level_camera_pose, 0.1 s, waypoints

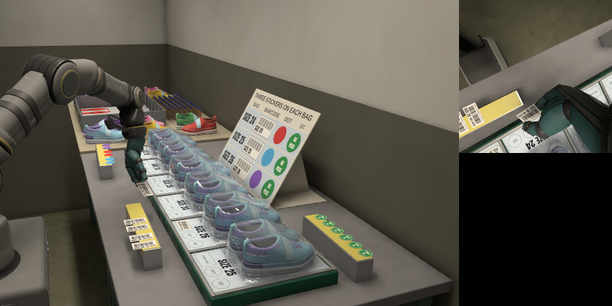R -221 431 1117, 47 62 -63, -37 79 49, 13, tips 12 23 104, 12 61 104, 5 37 60. Base. Camera 505, 0 30 95, 100 -1 0
R445608529547562437463579549013t500500500i500500500m500500500 B500500500

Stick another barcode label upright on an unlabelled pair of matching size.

R447610531529564429476577559014t500499500i499502500m500500502
